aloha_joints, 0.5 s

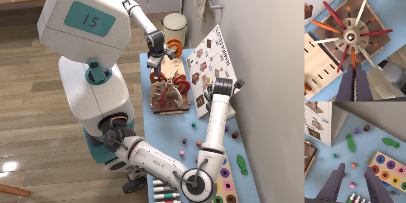R joints 120 59 -100 109 -76 95 -130, 443 -280 304, 14 0 -99, 0 -100 0, 47. L joints 99 36 -91 121 -82 90 -145, 354 109 197, 0 0 -100, -77 -64 0, 5. Torso joints 393. Base. Camera 83 -537 1138, 16 47 -87, 91 -41 -6
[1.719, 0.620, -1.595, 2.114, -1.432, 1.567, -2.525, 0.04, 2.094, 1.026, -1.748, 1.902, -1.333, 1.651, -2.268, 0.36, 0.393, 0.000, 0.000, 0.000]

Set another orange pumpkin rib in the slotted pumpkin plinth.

[1.703, 0.623, -1.635, 2.123, -1.474, 1.528, -2.521, 0.00, 2.098, 1.023, -1.745, 1.898, -1.328, 1.656, -2.270, 0.36, 0.390, 0.000, 0.000, 0.000]
